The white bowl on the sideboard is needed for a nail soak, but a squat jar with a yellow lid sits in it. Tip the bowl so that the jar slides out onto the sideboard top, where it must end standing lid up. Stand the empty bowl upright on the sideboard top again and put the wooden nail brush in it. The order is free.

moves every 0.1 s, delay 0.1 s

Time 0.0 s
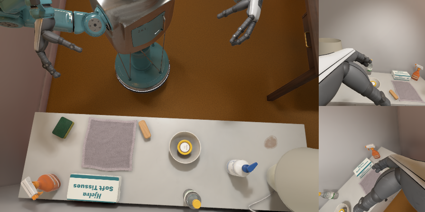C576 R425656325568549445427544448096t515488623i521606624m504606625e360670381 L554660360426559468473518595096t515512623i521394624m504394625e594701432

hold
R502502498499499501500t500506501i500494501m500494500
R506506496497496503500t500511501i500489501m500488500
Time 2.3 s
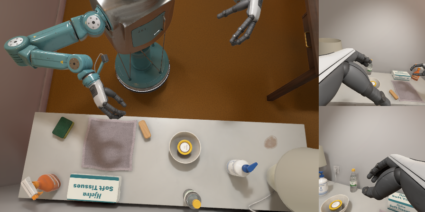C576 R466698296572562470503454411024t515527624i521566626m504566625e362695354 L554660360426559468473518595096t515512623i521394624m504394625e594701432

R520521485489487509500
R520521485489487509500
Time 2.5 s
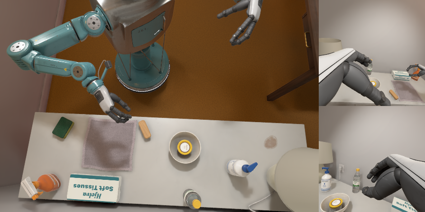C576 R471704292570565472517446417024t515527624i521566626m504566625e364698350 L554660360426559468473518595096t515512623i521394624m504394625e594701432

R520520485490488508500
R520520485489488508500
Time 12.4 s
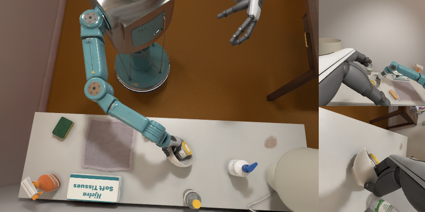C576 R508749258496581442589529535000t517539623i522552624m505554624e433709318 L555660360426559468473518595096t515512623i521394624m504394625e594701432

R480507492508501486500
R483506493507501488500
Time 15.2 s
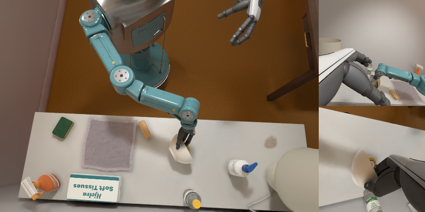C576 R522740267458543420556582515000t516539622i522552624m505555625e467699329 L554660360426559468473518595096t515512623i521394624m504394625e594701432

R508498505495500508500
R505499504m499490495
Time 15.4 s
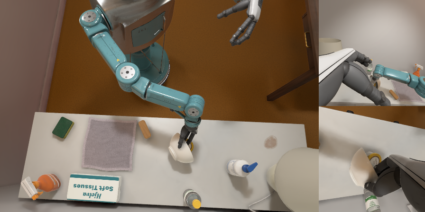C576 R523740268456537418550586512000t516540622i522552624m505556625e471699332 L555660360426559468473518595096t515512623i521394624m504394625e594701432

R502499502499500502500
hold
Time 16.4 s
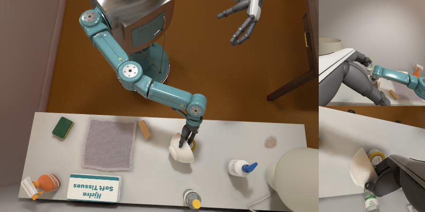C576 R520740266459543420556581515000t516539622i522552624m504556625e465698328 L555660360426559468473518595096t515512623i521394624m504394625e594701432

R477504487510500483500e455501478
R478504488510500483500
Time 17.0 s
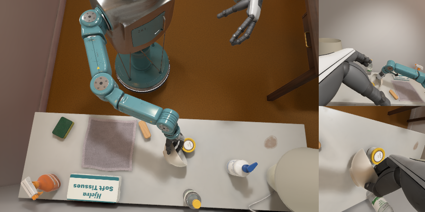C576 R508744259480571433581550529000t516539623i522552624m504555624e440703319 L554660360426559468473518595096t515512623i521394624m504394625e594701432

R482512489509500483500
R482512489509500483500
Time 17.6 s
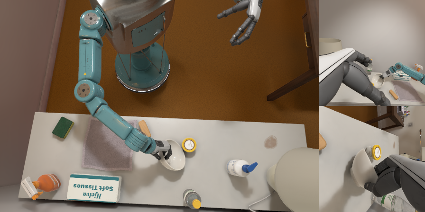C576 R498751253509586450594510534000t516539623i522552624m504554624e424713318 L555660360426559468473518595096t515512623i521394624m504394625e594701432

R480510491508504484500
R481511491508505483500
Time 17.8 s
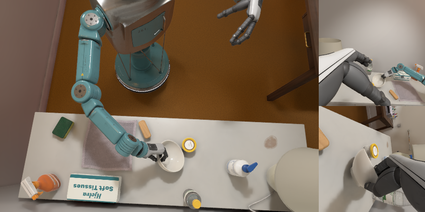C576 R495753252515587454595500532000t516539623i522552624m504554624e420716318 L554660360426559468473518595096t515512623i521394624m504394625e594701432

R481513492508505483500
R482514493508505483500e487516506
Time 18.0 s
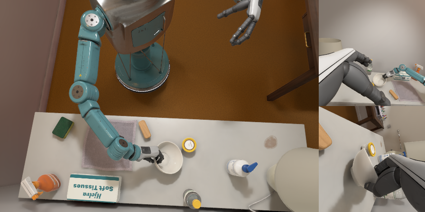C576 R491755251525587458595486528000t516539623i522552624m504554624e417720319 L554660360426559468473518595096t515512623i521394624m504394625e594701432

R484514496507506483500e486518507
R487515497506506483500e488519508
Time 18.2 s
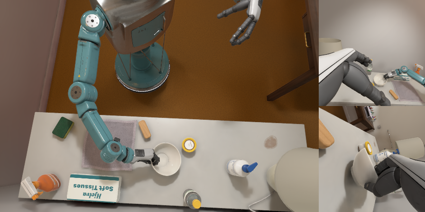C576 R488758249535586463593472523000t516539623i522552624m504554624e414723321 L555660360426559468473518595096t515512623i521394624m504394625e594701432

R490516499506506485500
R493516500505505487500
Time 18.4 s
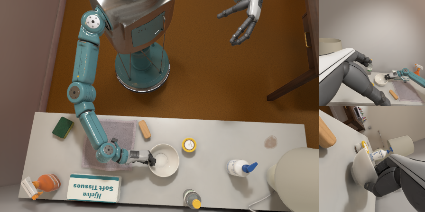C576 R485761249545582465589458516000t516539623i522551624m504554624e412727322 L554660360426559468473518595096t515512623i521394624m504394625e594701432

R496512501503504491500
R499508501502502495500t501518492i498486493m501493496
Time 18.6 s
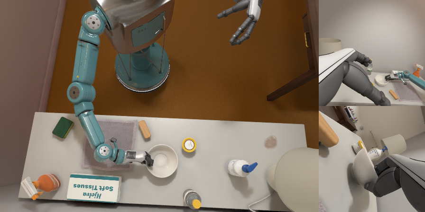C576 R485764249550580466586451513000t516539623i522551624m504554624e411731324 L554660360426559468473518595096t515512623i521394624m504394625e594701432

R500503500501501498500t500506498i499495498m500498499
R501501500t499500500i499501500m500501500
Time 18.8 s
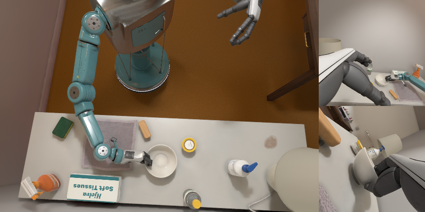C576 R484764249552578466585448511000t517537623i525551624m504554624e411732324 L554660360426559468473518595096t515512623i521394624m504394625e594701432

Rt499500499i498502500m499502500
Rt500499500i500502500m500502500
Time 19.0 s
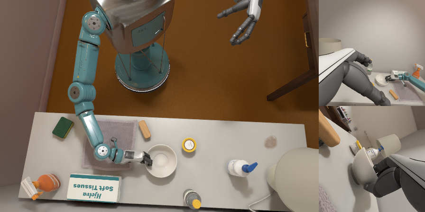C576 R485764249552578466585448511003t516536623i523553625m504556624e411732324 L554660360426559468473518595096t515512623i521394624m504394625e594701432

Rt500498500i500502500m500502500
Rt500494500i500508500m500506500
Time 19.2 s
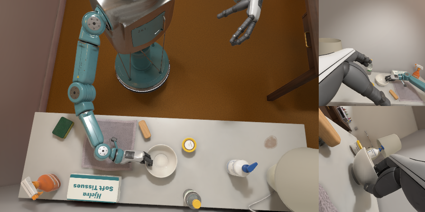C576 R485764249552578466585449511005t516536623i523554624m504557624e411732324 L555660360426559468473518595096t515512623i521394624m504394625e594701432

Rt499490501i499515500m500511501
R500499500i498513501
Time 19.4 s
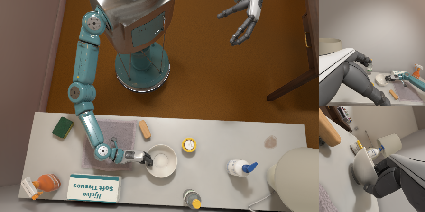C576 R485765249552579466585449511011t516533623i523558624m504560624e411732324 L554660360426559468473518595096t515512623i521394624m504394625e594701432

hold
R500499500i499502501
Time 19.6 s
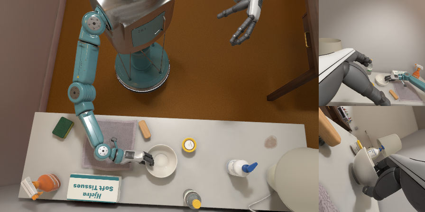C576 R485764249552579466585449511025t515527624i522568625m504567625e411731324 L554660360426559468473518595096t515512623i521394624m504394625e594701432

R499495500
R497488500
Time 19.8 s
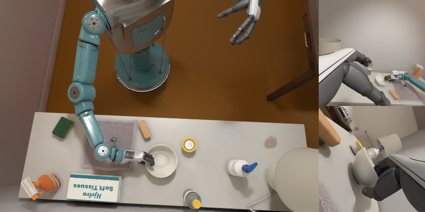C576 R484764249552579466585449511028t515526624i521569626m504568625e411731324 L554660360426559468473518595096t515512623i521394624m504394625e594701432

R494478499
R493470500t500497501i500502500m501503500
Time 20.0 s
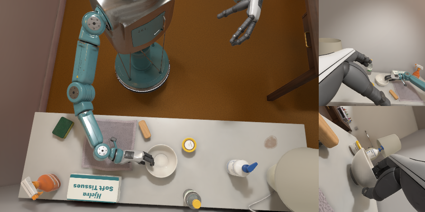C576 R484761249552579466585449511028t515526624i521568626m504568625e409730324 L554660360426559468473518595096t515512623i521394624m504394625e594701432

R492464508499498503500t500491501i500508500m501509500
R492464519498496507500t500490500i500510500m500510500e474479501
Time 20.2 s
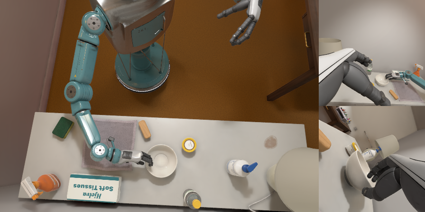C576 R482754249551579466585449511030t515524624i521569626m504570625e405727324 L554660360426559468473518595096t515512623i521394624m504394625e594701432

R495475531498493512500m500507500e471477505
R499488540497491514500
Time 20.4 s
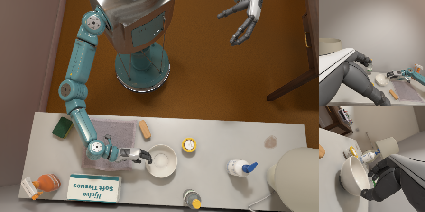C576 R480747254547581466588455515044t515517625i521577626m504577625e399722325 L554660360426559468473518595096t515512623i521394624m504394625e594701432

R501496544497490515500
R501497544497491516500
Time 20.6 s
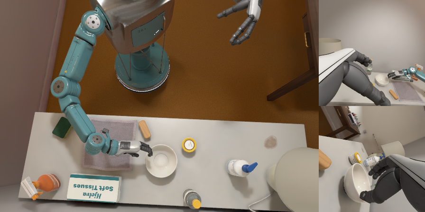C576 R480746263541585467591465522048t515516624i521579626m504578625e394718326 L555660360426559468473518595096t515512623i521394624m504394625e594701432

R501496544497491516500
R501498544497490516500
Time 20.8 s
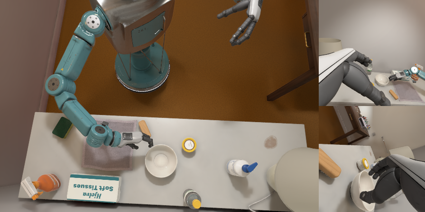C576 R480745275530589467593480530048t515515624i521579626m504578625e391716327 L554660360426559468473518595096t515512623i521394624m504394625e594701432

R501505542497491515500
R501514538498492514500
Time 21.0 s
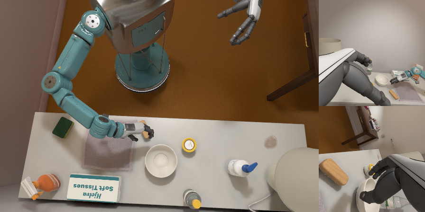C576 R479745282524591467593488536048t515515624i521579626m504578625e390714327 L554660360426559468473518595096t515512623i521394624m504394625e594701432

R501522525499494509500
R502525512500497504500
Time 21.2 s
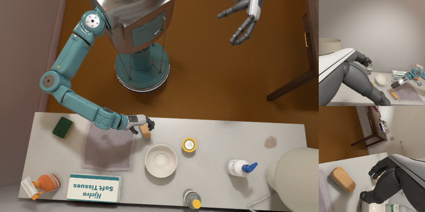C576 R479750290517592466591499541048t515515624i521579626m504578625e389714328 L554660360426559468473518595096t515512623i521394624m504394625e594701432

R501521503
R501512500
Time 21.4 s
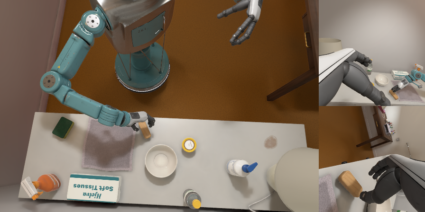C576 R479754291516593466591500542048t515515624i521579626m504578625e389716328 L554660360426559468473518595096t515512623i521394624m504394625e594701432

R500505499
hold
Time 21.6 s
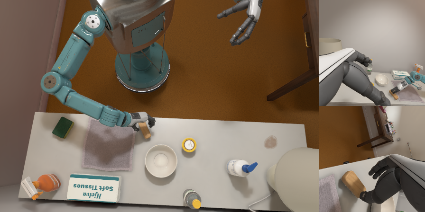C576 R480756290516593466591499542048t515515624i521579626m504578625e389716328 L554660360426559468473518595096t515512623i521394624m504394625e594701432

hold
R500500500
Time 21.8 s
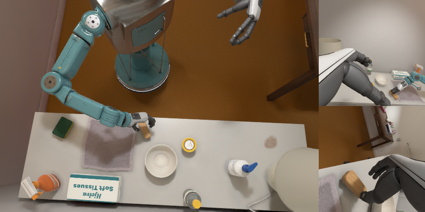C576 R479756290516593466591499542048t515515624i521579626m504578625e389716328 L554660360426559468473518595096t515512623i521394624m504394625e594701432

hold
R500503500
R500508500500499501500
R500513499e500500500
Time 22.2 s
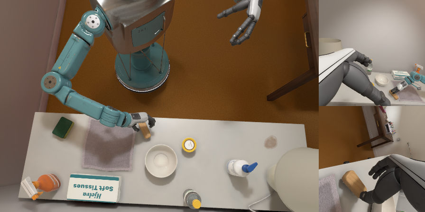C576 R479757290516593466591500542048t515515624i521579626m504578625e389717328 L554660360426559468473518595096t515512623i521394624m504394625e594701432

R500518499
R499520498
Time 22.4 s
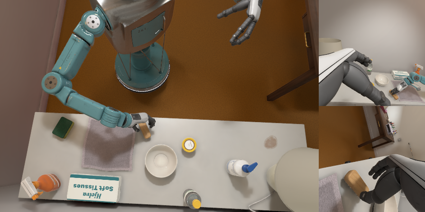C576 R480760290516593466590500543048t515515624i521579626m504578625e390717328 L555660360426559468473518595096t515512623i521394624m504394625e594701432

R500520499
R500515499t500506500i500494500m500494500
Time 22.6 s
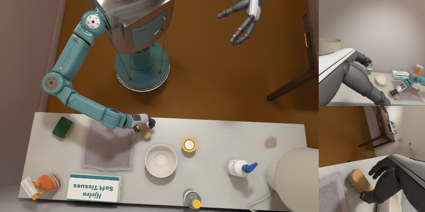C576 R479764290516593467591500542048t515515624i521579626m504578625e390718328 L554660360426559468473518595096t515512623i521394624m504394625e594701432

R500511500t500512500i500488500m500489500
R500507500t500512500i500487500m500488500
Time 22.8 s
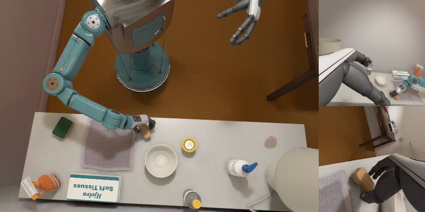C576 R479767290516593466591500543043t515518624i521576626m504575625e390719328 L555660360426559468473518595096t515512623i521394624m504394625e594701432

Rt500510500i500493499m500495500
Rt500502499m500499499
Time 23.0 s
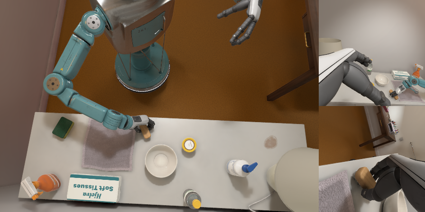C576 R480768290516593466590500543032t515522625i522569626m504570626e390719328 L554660360426559468473518595096t515512623i521394624m504394625e594701432

R500501499500500500500t501510497i499493497m500498498
Rt502517495i499488497m500495498
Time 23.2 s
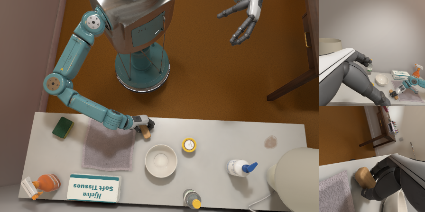C576 R480768290516593466590500543032t515523624i521569625m504570625e390719328 L554660360426559468473518595096t515512623i521394624m504394625e594701432

Rt502519495i499487497m500494498
Rt502519495m500494498
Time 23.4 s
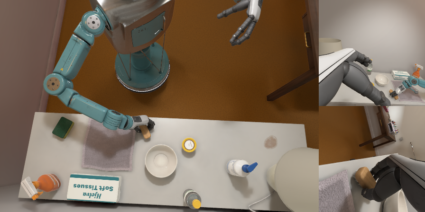C576 R480768290516593466591500543031t515523624i521569625m504570625e390719328 L554660360426559468473518595096t515512623i521394624m504394625e594701432

hold
Ri500487496
R500499500
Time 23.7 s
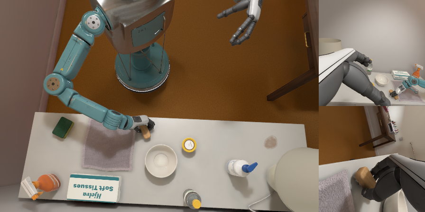C576 R480768290516593466591500543031t515523624i521569625m504569625e390719328 L554660360426559468473518595096t515512623i521394624m504394625e594701432

R500494501
R500487501
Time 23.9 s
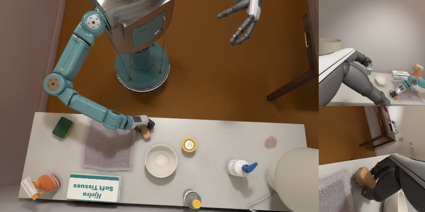C576 R480768290516593466590500543031t515523624i522569625m504569625e390719328 L554660360426559468473518595096t515512623i521394624m504394625e594701432

R499476501
R500466500
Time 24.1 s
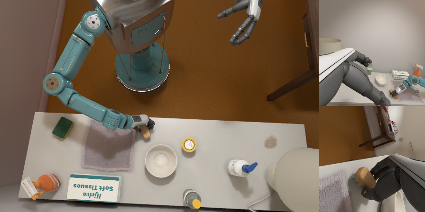C576 R479761290516593466590500543031t515523624i522569625m504569625e390718328 L554660360426559468473518595096t515512623i521394624m504394625e594701432

R503458494500502500500
R509457484500505500500
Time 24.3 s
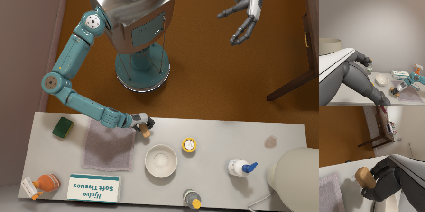C576 R480755289516593466591500542031t515523624i522569625m504569625e390716327 L554660360426559468473518595096t515512623i521394624m504394625e594701432

R516468469500508500500
R523483458500511500500e536495484
